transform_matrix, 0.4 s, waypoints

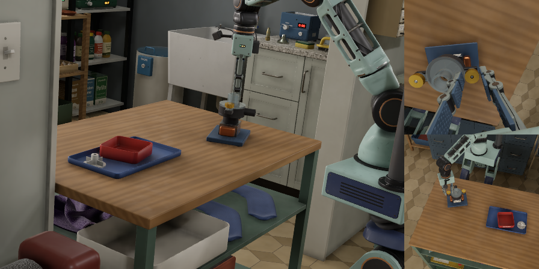R 557 -29 1014, 0 0 -100, 64 -77 1, 34. Base. Camera -704 1561 1469, 63 -72 -28, -73 -67 10
matrix: 0.772 0.636 0.005 0.557 0.636 -0.772 -0.004 -0.029 0.001 0.006 -1.000 1.014; gripper: 0.034
base: 0.000 0.000 0.000

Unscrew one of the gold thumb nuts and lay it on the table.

matrix: 0.895 0.447 0.004 0.558 0.447 -0.895 -0.002 -0.029 0.003 0.004 -1.000 1.014; gripper: 0.014
